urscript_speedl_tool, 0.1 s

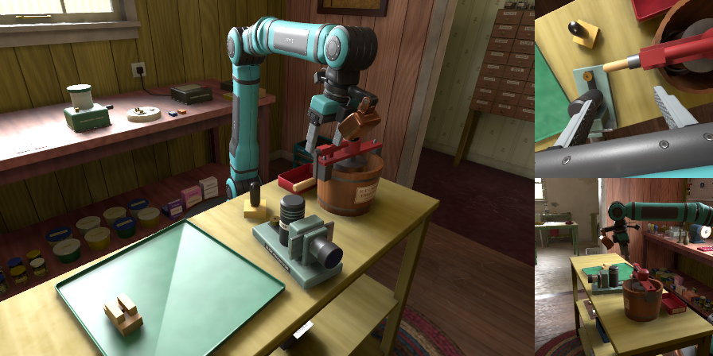R 139 310 754, -13 98 13, 81 3 58, 80. Camera 556, 0 47 88, 100 -1 0

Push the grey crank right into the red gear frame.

halt
